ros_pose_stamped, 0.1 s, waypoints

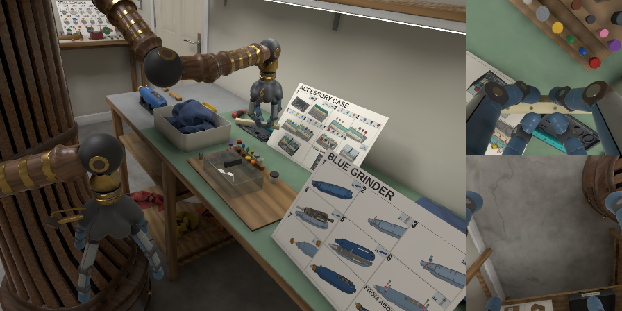R 503 -304 57, 0 0 -100, 0 100 0, 195, tips 0 -110 179, 109 0 179, 0 109 179, -109 0 179. L 656 435 147, 4 9 -100, -68 -73 -9, 25, tips 0 22 178, 22 1 178, -1 -22 178, -23 -1 178. Base. Camera 903 -734 663, -26 83 -50, 94 34 7
right_pose: {position: {x: 0.5029, y: -0.3037, z: 0.0566}, orientation: {x: 0.000, y: -1.000, z: -0.001, w: 0.001}}
right_gripper: {position: 0.1954}
right_thumb: {thumb_x: 0.0000, thumb_y: -0.1096, thumb_z: 0.1789}
right_index: {index_x: 0.1094, index_y: 0.0000, index_z: 0.1790}
right_middle: {middle_x: 0.0000, middle_y: 0.1094, middle_z: 0.1790}
right_ring: {ring_x: -0.1094, ring_y: 0.0000, ring_z: 0.1790}
left_pose: {position: {x: 0.6563, y: 0.4346, z: 0.1466}, orientation: {x: -0.930, y: 0.364, z: -0.003, w: 0.048}}
left_gripper: {position: 0.0246}
left_thumb: {thumb_x: 0.0000, thumb_y: 0.0224, thumb_z: 0.1784}
left_index: {index_x: 0.0217, index_y: 0.0012, index_z: 0.1781}
left_middle: {middle_x: -0.0013, middle_y: -0.0218, middle_z: 0.1781}
left_ring: {ring_x: -0.0228, ring_y: -0.0007, ring_z: 0.1777}
base: {forward: 0.0000, left: 0.0000, turn_left: 0.000}

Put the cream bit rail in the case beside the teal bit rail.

right_pose: {position: {x: 0.5028, y: -0.3038, z: 0.0565}, orientation: {x: 0.000, y: -1.000, z: -0.001, w: 0.001}}
left_pose: {position: {x: 0.6451, y: 0.4534, z: 0.1452}, orientation: {x: -0.914, y: 0.401, z: 0.001, w: 0.054}}
left_gripper: {position: 0.0102}
left_thumb: {thumb_x: 0.0000, thumb_y: 0.0162, thumb_z: 0.1752}
left_index: {index_x: 0.0125, index_y: -0.0032, index_z: 0.1728}
left_middle: {middle_x: 0.0049, middle_y: -0.0126, middle_z: 0.1737}
left_ring: {ring_x: -0.0137, ring_y: 0.0054, ring_z: 0.1729}
base: {forward: -0.0002, left: 0.0002, turn_left: -0.001}
